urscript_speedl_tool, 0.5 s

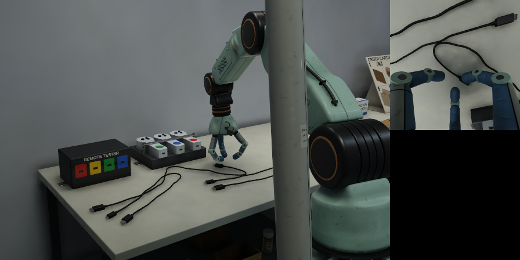R 109 490 1312, 13 99 -5, -94 14 32, 32, tips 0 -29 133, 19 11 133, -17 10 133. Base. Camera 525, 0 29 96, 100 -1 0

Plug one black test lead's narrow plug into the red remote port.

speedl(in_tool([0.000, 0.000, 0.000, 0.00, 0.00, 0.00]), a=5)
rq_move(231)
set_thumb([0.000, 0.020, -0.008])
set_index([-0.019, -0.011, -0.011])
set_middle([0.018, -0.011, -0.011])
set_base([0.000, 0.000, 0.000])
